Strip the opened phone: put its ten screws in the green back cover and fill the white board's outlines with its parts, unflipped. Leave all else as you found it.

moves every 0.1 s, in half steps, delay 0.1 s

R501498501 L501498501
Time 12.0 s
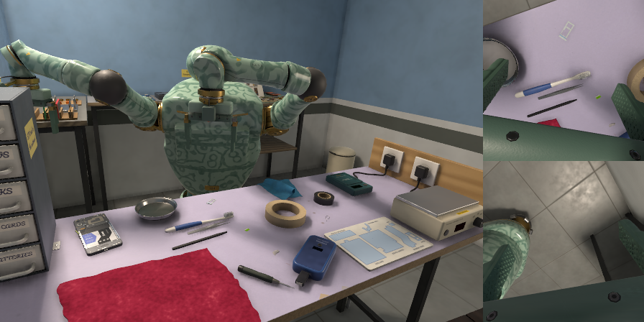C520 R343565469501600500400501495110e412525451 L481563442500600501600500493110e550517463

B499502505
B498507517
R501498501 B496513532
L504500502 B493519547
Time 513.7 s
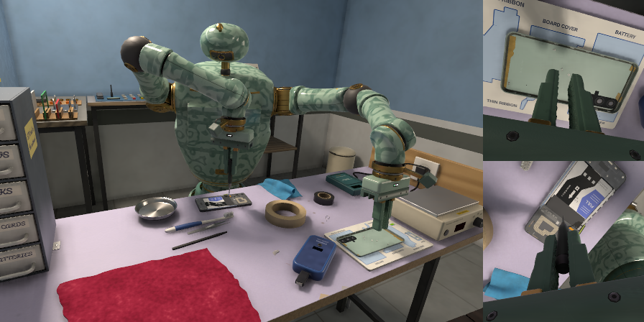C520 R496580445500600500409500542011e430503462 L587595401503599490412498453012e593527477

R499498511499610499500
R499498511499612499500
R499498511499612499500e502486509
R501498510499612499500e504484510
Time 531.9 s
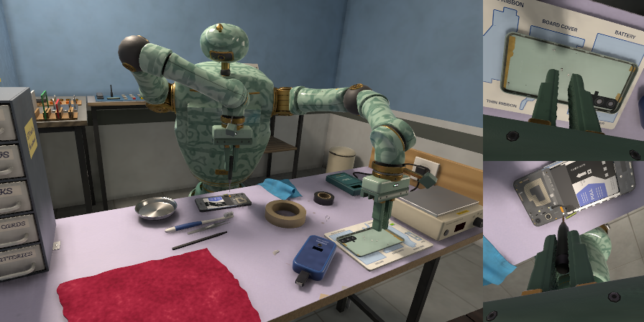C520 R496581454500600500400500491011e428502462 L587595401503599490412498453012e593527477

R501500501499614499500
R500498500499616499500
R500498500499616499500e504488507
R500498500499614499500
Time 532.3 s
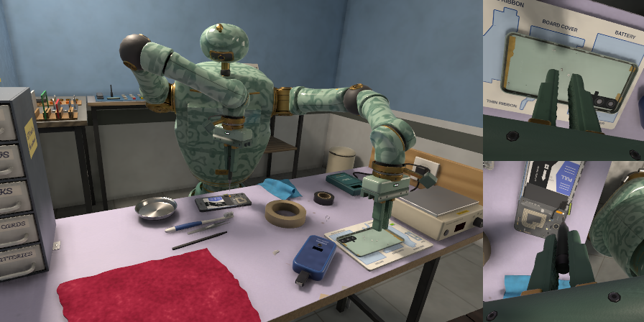C520 R496581454500600500429500571011e429501462 L587595401503599490412498453012e593527477

R501498501499614499500
R500500500499614499500
R500500500499616499500
R500498500499616499500
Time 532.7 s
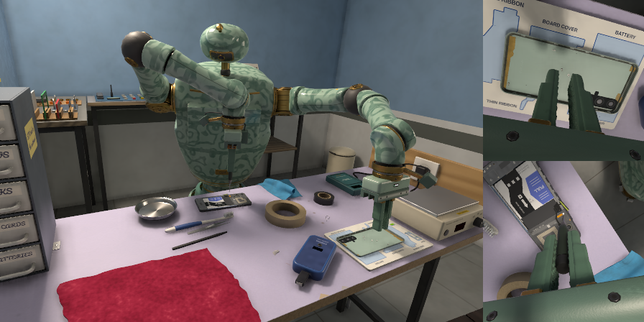C520 R496581454500600500508500600011e430499463 L587595401503599490412498453012e593527477

R499498501499614499500e508488509
R499498501499616499500
R499498501499616499500
R500498500499614499500
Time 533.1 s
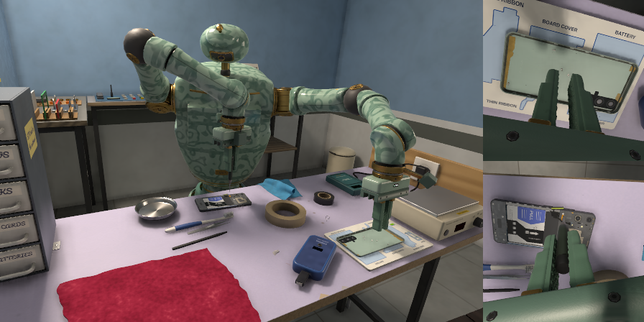C520 R496581454500600500582500558011e431497465 L587595401503599490412498453012e593528477

R499500501500614500500e509486510
R499500501500616500500
R499498501499616499500
R499498501499616499500
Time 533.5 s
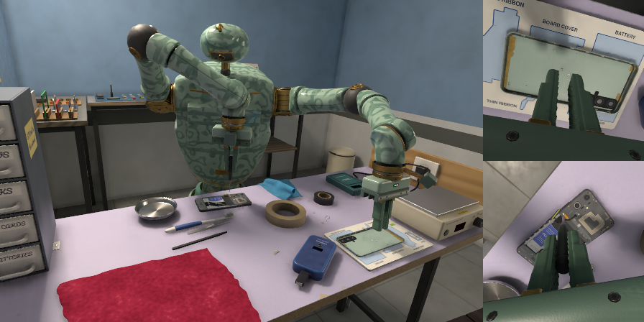C520 R496581454500600500597500475011e433495467 L587595401503599490412498453012e593527477

R499498501499616499500
R499498501499614499500e505490509
R500498503499614499500
R500500503500614500500e508492509
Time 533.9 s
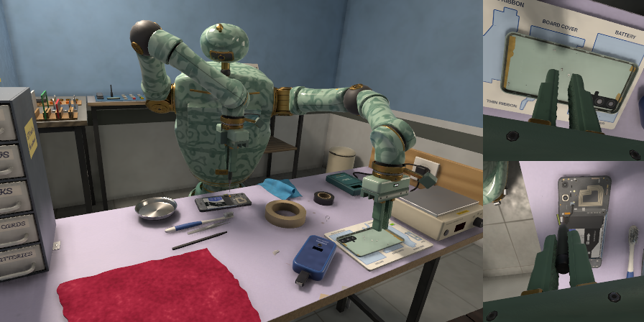C520 R496581454500600500543500410011e434492469 L587595401503599490412498453012e593527477

R500500503500606500500
R499498501499566499500
R499498501499524499500
R499498501500504500500
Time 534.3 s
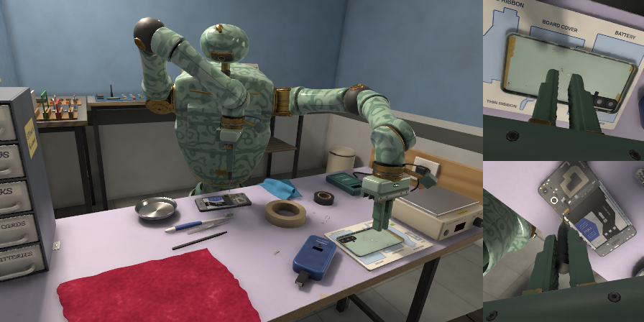C520 R496581454500600500482500402011e436490471 L587595401503599490412498453012e593528477

hold
hold
R500504503
R500510503
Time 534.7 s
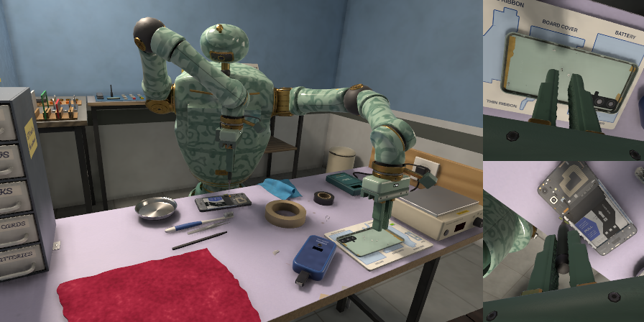C520 R496581454500600500482500402011e436490471 L587595401503599490412498453012e593528477

R500510500
R500506500
R500502503
R500500503
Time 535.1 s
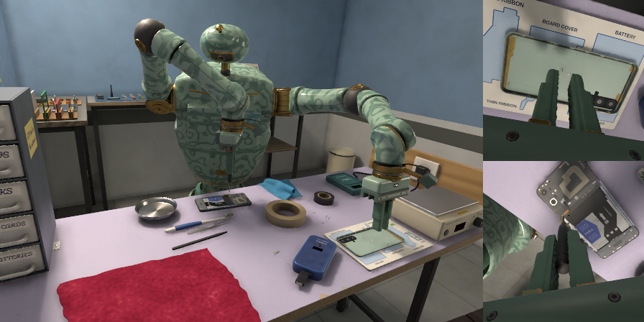C520 R496583454500600500482500402011e437491471 L587595401503599490412498453012e593528477

hold
hold
R499502501500484500500
R499502501500464500500
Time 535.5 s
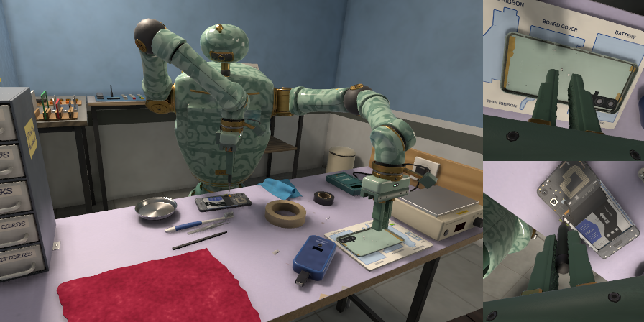C520 R496583454500600500484500401011e437491471 L587595401503599490412498453012e593528477

R500502500500444500500
R500502500501426501500
R500502500501410501500
R500502500500396500500
